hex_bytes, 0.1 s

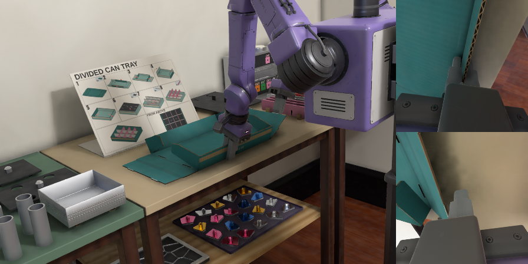R 234 494 1558, -31 91 -28, 68 41 60, 0. L 46 519 1297, -21 95 24, 63 32 -71, 6. Base. Camera 1335, -3 32 95, 100 9 0

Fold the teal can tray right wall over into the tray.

89B822818800800800FEA8038097F7818805801B7D800800800
